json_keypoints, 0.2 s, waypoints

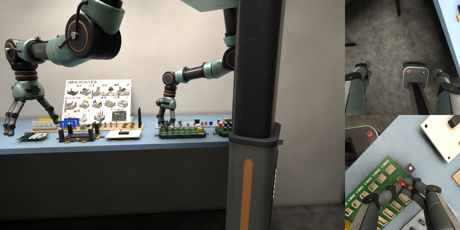R 354 -279 53, 13 8 -99, 98 -15 12, 0, tips 0 -9 145, 12 10 147, -12 6 145. L 545 238 155, 0 0 -100, 0 -100 0, 126, tips 0 75 145, 12 -74 147, -12 -74 147. Base. Camera -186 606 334, 48 -85 -21, -87 -49 -1
{"right": {"points": [338.3, -289.2, 172.0, 344.0, -277.9, 52.2, 363.8, -280.8, 54.6], "thumb": [0.0, -9.5, 144.8], "index": [11.5, 10.0, 146.6], "middle": [-11.5, 5.6, 144.6]}, "left": {"points": [545.2, 237.6, 275.0, 545.0, 164.8, 154.9, 545.0, 310.9, 155.1], "thumb": [0.0, 75.1, 145.4], "index": [11.5, -74.1, 146.5], "middle": [-11.5, -74.1, 146.5]}, "base": [0.0, 0.0, 0.000]}

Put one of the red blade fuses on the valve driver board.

{"right": {"points": [338.6, -288.6, 172.6, 342.2, -277.5, 52.6, 365.8, -281.1, 55.4], "thumb": [0.0, -11.5, 144.8], "index": [11.5, 12.2, 146.6], "middle": [-11.5, 8.5, 145.1]}, "left": {"points": [545.4, 237.6, 275.1, 545.0, 164.7, 155.1, 545.0, 310.8, 155.2]}, "base": [-0.1, 0.1, 0.000]}
